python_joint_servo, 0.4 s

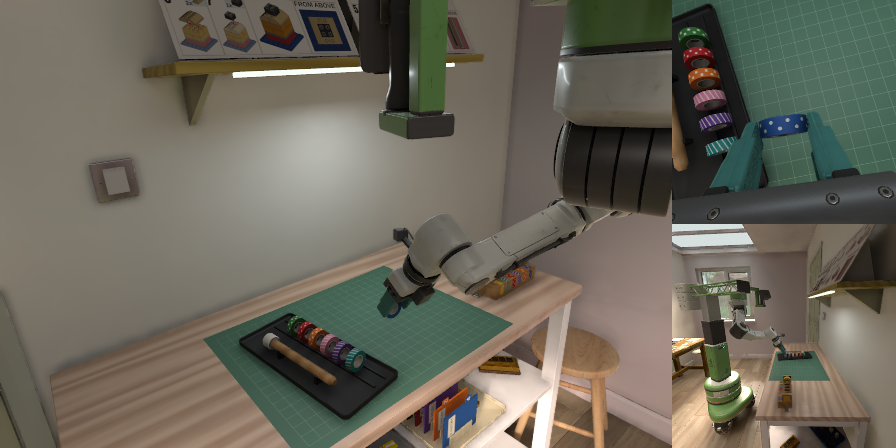R joints 51 76 -134 140 11 -70 -93, 712 120 120, 51 22 -83, 39 -92 -1, 45. Torso joints 491. Base. Camera -29 368 582, 93 -17 -33, -20 -98 -5
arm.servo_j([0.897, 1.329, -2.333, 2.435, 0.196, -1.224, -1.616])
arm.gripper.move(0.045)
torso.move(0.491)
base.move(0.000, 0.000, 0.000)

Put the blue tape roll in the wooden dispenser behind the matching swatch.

arm.servo_j([1.042, 1.346, -2.266, 2.370, 0.269, -1.247, -1.539])
arm.gripper.move(0.040)
torso.move(0.492)
